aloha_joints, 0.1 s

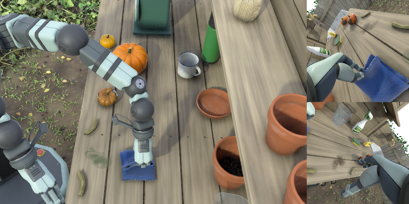R joints 125 2 62 82 62 -2 -10, 580 2 1073, 0 0 -100, 100 0 0, 81, tips 13 -10 103, 18 89 104, 3 90 105, -11 90 102. L joints 115 12 -15 60 -37 -30 -29, 636 279 953, -10 10 -99, -77 63 14, 0, tips 11 -30 105, 15 -42 105, 5 -36 54, -9 -35 49. Torso joints 758. Camera 1013 -95 1909, -43 47 -77, 71 71 5
[2.003, 0.210, -0.258, 1.040, -0.648, -0.519, -0.511, 0.00, 0.011, -0.030, 0.105, 0.015, -0.042, 0.105, 0.005, -0.036, 0.054, -0.009, -0.035, 0.049, 2.183, 0.039, 1.089, 1.423, 1.088, -0.033, -0.170, 1.00, 0.013, -0.010, 0.103, 0.018, 0.089, 0.104, 0.003, 0.090, 0.105, -0.011, 0.090, 0.102, 0.758]

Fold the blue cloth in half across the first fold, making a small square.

[2.046, 0.214, -0.283, 1.092, -0.662, -0.516, -0.524, 0.00, 0.014, -0.047, 0.099, 0.017, -0.026, 0.098, 0.005, -0.037, 0.053, -0.009, -0.035, 0.047, 2.182, 0.038, 1.088, 1.421, 1.087, -0.033, -0.172, 1.00, 0.013, -0.010, 0.103, 0.018, 0.089, 0.104, 0.003, 0.090, 0.105, -0.011, 0.090, 0.102, 0.758]
